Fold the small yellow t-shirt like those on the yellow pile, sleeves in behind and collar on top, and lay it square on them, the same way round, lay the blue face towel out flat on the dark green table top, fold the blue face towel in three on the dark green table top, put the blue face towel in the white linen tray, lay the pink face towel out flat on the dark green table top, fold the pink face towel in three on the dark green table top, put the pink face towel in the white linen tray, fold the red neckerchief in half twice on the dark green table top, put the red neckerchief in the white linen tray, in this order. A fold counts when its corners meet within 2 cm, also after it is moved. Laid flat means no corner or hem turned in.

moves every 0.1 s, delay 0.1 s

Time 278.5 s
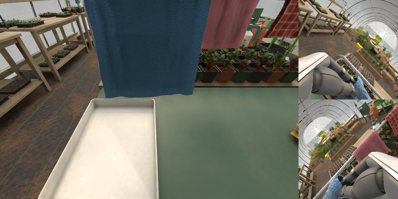C540 R526461319423519561564524573000t516541625i522552626m504548624e593500278 L471461318577520561564477427000t516459626i522446627m503454625e407503277 E500540

hold
hold
hold
hold
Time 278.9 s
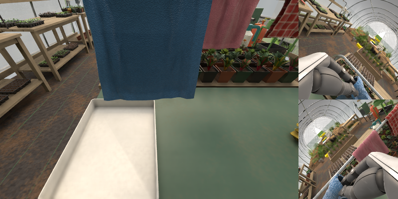C540 R526461319423519561564524573000t516541625i522552626m504548624e593500278 L471461318577520561564477427000t516459626i522446627m503454625e407503277 E500540

hold
hold
hold
hold
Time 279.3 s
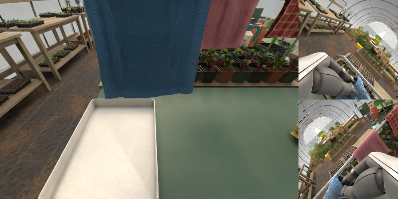C540 R526461319423519561564524573000t516541625i522552626m504548624e593500278 L471461318577520561564477427000t516459626i522446627m503454625e407503277 E500540

hold
hold
hold
hold
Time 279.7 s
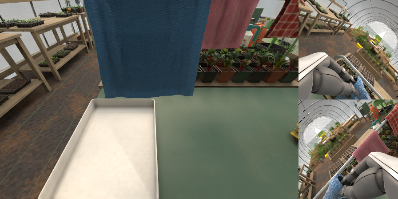C540 R526461319423519561564524573000t516541625i522552626m504548624e593500278 L471461318577520561564477427000t516459626i522446627m503454625e407503277 E500540

hold
hold
hold
hold
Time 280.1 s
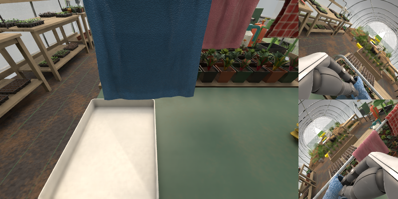C540 R526461319423519561564524573000t516541625i522552626m504548624e593500278 L471461318577520561564477427000t516459626i522446627m503454625e407503277 E500540

hold
hold
hold
hold
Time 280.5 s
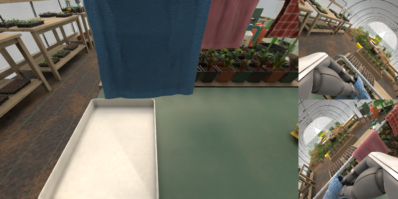C540 R526461319423519561564524573000t516541625i522552626m504548624e593500278 L471461318577520561564477427000t516459626i522446627m503454625e407503277 E500540

hold
hold
hold
hold
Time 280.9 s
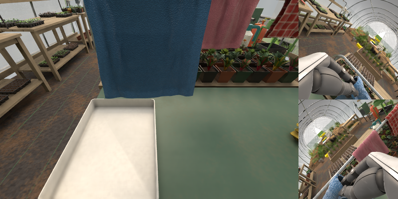C540 R526461319423519561564524573000t516541625i522552626m504548624e593500278 L471461318577520561564477427000t516459626i522446627m503454625e407503277 E500540

hold
hold
hold
hold
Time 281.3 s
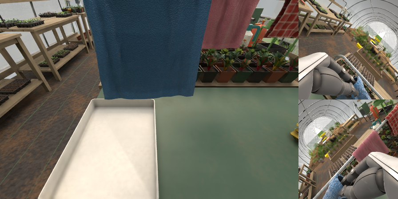C540 R526461319423519561564524573000t516541625i522552626m504548624e593500278 L471461318577520561564477427000t516459626i522446627m503454625e407503277 E500540

hold
hold
hold
hold
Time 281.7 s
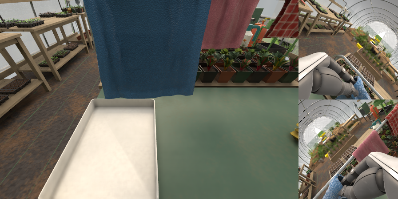C540 R526461319423519561564524573000t516541625i522552626m504548624e593500278 L471461318577520561564477427000t516459626i522446627m503454625e407503277 E500540

B500499500
B500492500
R501500500 B500482500
B500470500
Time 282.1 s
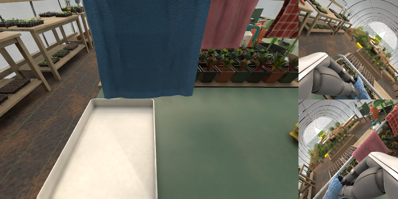C540 R526460319423520561564524573000t516541625i522552626m504548624e593500278 L470461318577520561564476427000t516459626i522446627m503454625e407503277 E500540

B500459501
B500450501
B500443501
B500438501
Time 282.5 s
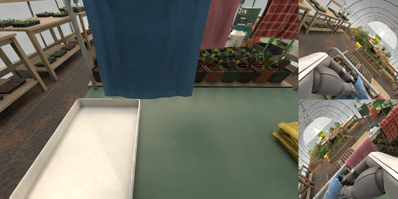C540 R526460319423520561564524573000t516541625i522552626m504548624e590500278 L470461318577520561564476427000t516459626i522446627m503454625e404503277 E500540

B500437501
B500437500
B500440500
B500445501
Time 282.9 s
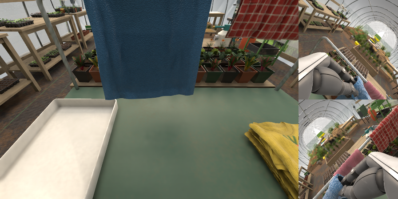C540 R526461319423519561564524573000t516541625i522552626m504548624e590500278 L471461318577520561564477427000t516459626i522446627m503454625e404503277 E500540

B500452501
B500460501
B500471500
B500482500
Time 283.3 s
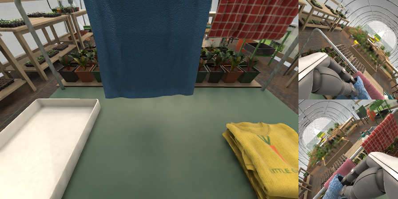C540 R526461319423519561564524573000t516541625i522552626m504548624e591500278 L471461318577520561564477427000t516459626i522446627m503454625e405503277 E500540

hold
hold
B500500500
hold
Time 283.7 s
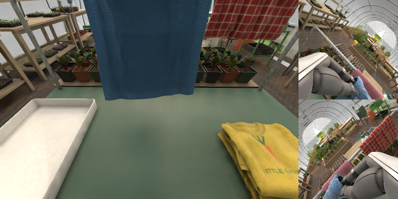C540 R526460319423520561564524573000t516541625i522552626m504548624e594500278 L470461318577520561564476427000t516459626i522446627m503454625e407503277 E500540

hold
hold
hold
hold
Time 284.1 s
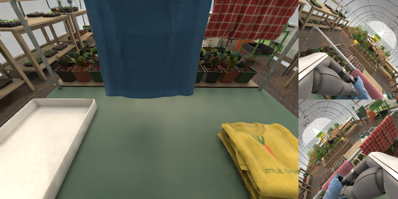C540 R526461319423519561564524573000t516541625i522552626m504548624e593500278 L471461318577520561564477427000t516459626i522446627m503454625e407503277 E500540

hold
hold
hold
R501503509 L501502509
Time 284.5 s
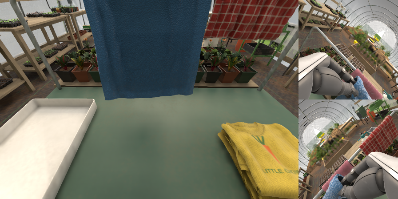C540 R526461319423519561564524573000t516541625i522552626m504548624e593500278 L471461318577520561564477427000t516459626i522446627m503454625e407503277 E500540

R503506519 L503505519
R505510529499500500500 L505509530499500500500
R506512535 L505511536
R506514537499500500500 L504513538499500500500
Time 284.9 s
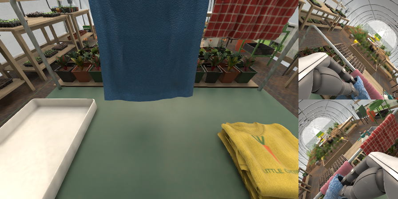C540 R528463328423520560564525573000t516541625i522552626m504548624e594503280 L472464328577521561564476427000t516459626i522446627m503454625e408505279 E500540

R506516537 L504515538
R505518536499501500500 L504516537499500499500
R505519536e502513506 L503517536e503512508
R503520535499500499500 L502519535499500500500e503511507
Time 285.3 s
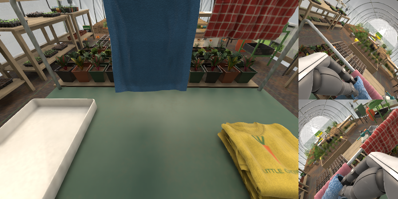C540 R530471344423521560564526572000t516541625i522552626m504548624e594510284 L474470344577521560564474427000t516459626i522446627m503454625e411511284 E500540

R503521533 L501521534499499500500e504513508
R501524533499500500500 L501523533498499500500e505512508
R500525532498501500500 L500524532498500500500
R500526530498501500500 L499525531
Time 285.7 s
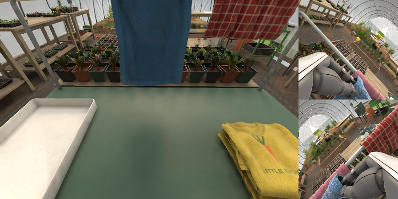C540 R531480358423523560564527572000t516541625i522552626m504548624e594516287 L474479358577523560564473428000t516459626i522446627m503454625e412516287 E500540

R501527529498500500500 L499526530498500499500
R501529529498500500500 L500528528
R501530527498500501500 L500529526498500500500
R500532523498500500500 L499532523498500500500
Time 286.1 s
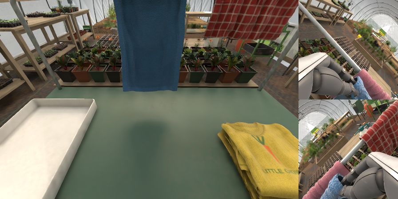C540 R531493371424525559564529571000t516541625i522552626m504548624e592523290 L474491371577524559564471429000t516459626i522446627m503454625e414523290 E500540

R500535519497500500500e502515503 L499534519497500500500e499515503
R500538512496500500500 L499536512496499500500e495516501
R501538505496501500500 L499536505496499500500e493517500
R500534496494500500500 L501535495494500500500
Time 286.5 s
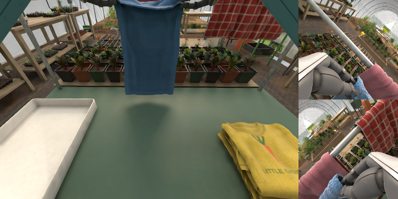C540 R531508378423528558564532569000t516541625i522552626m504548624e593530292 L474506378577527558564467431000t516459626i522446627m503454625e414530292 E500540

R500528487492500500500 L500530486492500500500
R500521476492500500500 L500522475491500500500
R500516468492500500500 L500516467491500500500
R500516465491500500500 L500517464492500501500
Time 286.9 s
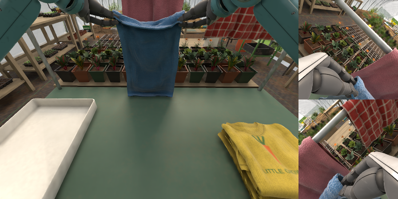C540 R531519371424533555565540565000t516541625i522552626m504548624e597536290 L474518370577533555564459435000t516459626i523446627m503455625e410536291 E500540

R500520467491500500500 L500520466492501501500i496525488e484505491
R500522469492500500500 L500523468492501500500
R500523469493499500500 L500524468492500500500
R500524469493499500500e513506492 L500525468493500500500
